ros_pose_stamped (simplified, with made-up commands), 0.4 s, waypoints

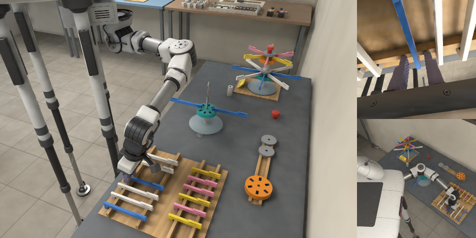R 182 -547 842, -21 16 -97, -62 -79 0, 28. Base. Camera 187 -1162 1538, 21 76 -61, 96 -27 -1
pose: {position: {x: 0.1818, y: -0.5471, z: 0.8420}, orientation: {x: -0.937, y: 0.323, z: 0.125, w: 0.043}}
gripper: {position: 0.0277}
base: {forward: 0.0000, left: 0.0000, turn_left: 0.000}

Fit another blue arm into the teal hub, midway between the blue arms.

pose: {position: {x: 0.1822, y: -0.5471, z: 0.8426}, orientation: {x: -0.937, y: 0.324, z: 0.125, w: 0.042}}
gripper: {position: 0.0000}
base: {forward: 0.0003, left: -0.0002, turn_left: 0.000}
